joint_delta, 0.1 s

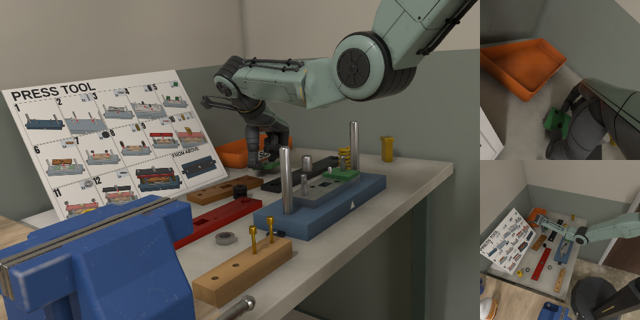R joints -38 37 56 -36 -84 76, 680 319 17, 0 0 -100, 79 -61 0, 24, tips 22 26 129, 23 85 130, 8 54 76, -13 51 68. Torso joints 688. Base. Camera -389 382 306, 97 0 -24, -2 -100 -8

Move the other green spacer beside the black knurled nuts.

R482480572498447484485t501511497i502491497m500500500r500500500 B500500500
